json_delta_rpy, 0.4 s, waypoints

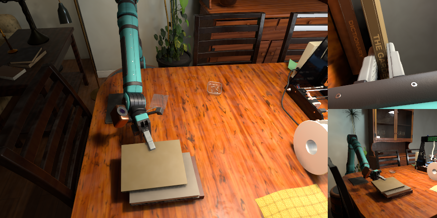R 959 63 79, 95 27 -15, 16 -1 99, 16. Camera 1381 57 680, -71 8 -69, 11 99 0

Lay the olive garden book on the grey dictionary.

{"arm": {"position": {"x": 0.3, "y": -1.6, "z": 0.2}, "rotation": {"roll": 0.0, "pitch": -0.1, "yaw": 0.0}, "grip": 0.51}}
